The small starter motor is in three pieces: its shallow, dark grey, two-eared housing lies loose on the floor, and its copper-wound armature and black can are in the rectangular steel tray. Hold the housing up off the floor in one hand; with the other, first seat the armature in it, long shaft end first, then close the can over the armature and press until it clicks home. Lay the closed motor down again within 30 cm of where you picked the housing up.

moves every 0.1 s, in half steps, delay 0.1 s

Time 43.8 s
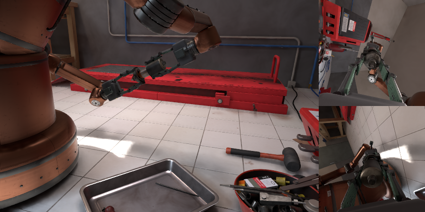C518 R500537496418548533543588480054e505485402 L478550506579452463457412520055e361520521

R496500500505510498500
R495502502504510500500
R491504505
R489504506
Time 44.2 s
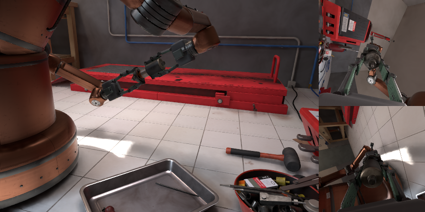C518 R500537496421547538543588480054e503486399 L478550506580452463457412520055e361520521

hold
R494500504
hold
hold
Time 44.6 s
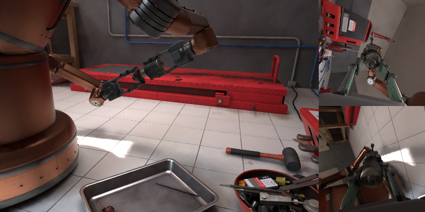C518 R498538497421547539543588480054e502487399 L478550506580452463457412520055e361520521

hold
R487506506
R473514513
R460522519
R458522520501500498500
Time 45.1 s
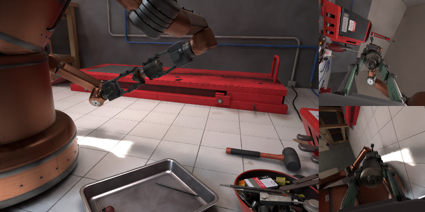C518 R496539498421547539543588480054e501488399 L478550506580452463457412520055e361520521

R467518517
R480510514
R487504506
R490498498
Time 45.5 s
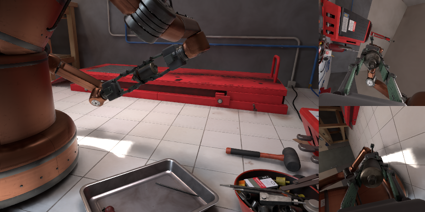C518 R491542501421548539544588480054e499490400 L478550506580452463457412520055e361520521

R495500496 L501496498
R499504497
R500502504
R500496506
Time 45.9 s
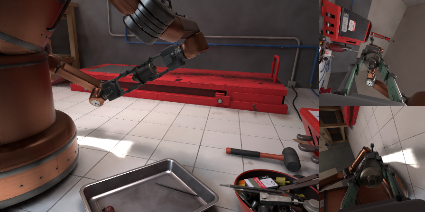C518 R491543501421548539543588481054e499491400 L478550506580452463457412520055e361520521

R497494501
R495496496
R497502497
R499506502
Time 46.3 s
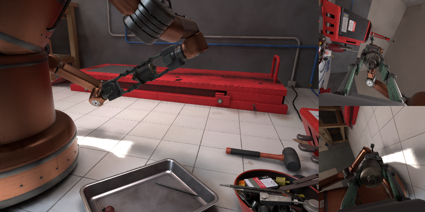C518 R490543501421548539544588480054e499491399 L478550506580452463457412520055e361520521

R498502506
R495496507
R494494500
R495498496
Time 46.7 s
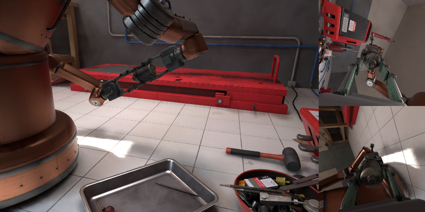C518 R490543502421548539544588481054e499491400 L478550506580452463457412520055e361520521

R499502497
R500504504
R498502506
R494500504
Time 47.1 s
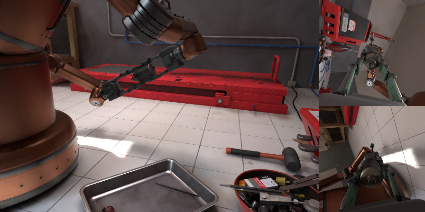C518 R489544502421547539543588481054e499491400 L478550506580452463457412520055e361520521

hold
hold
hold
R487504506
R477510510e497504503
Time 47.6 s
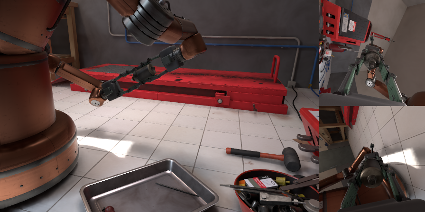C518 R489544502421548539544588480054e498491400 L478550506580452463457412520055e361520521

R466516515
R459520518
R456522519
R451522520
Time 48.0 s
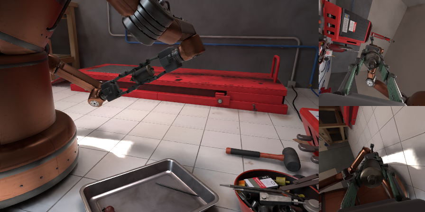C518 R487545503421548539544588480054e498492401 L476552507580453463457412520055e360520521

R454518519
hold
hold
R465512512
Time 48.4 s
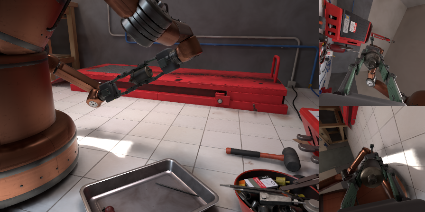C518 R485547504422548539544588480054e497492401 L474553508580453464457412520055e360520521

hold
hold
R478504506
R489498502
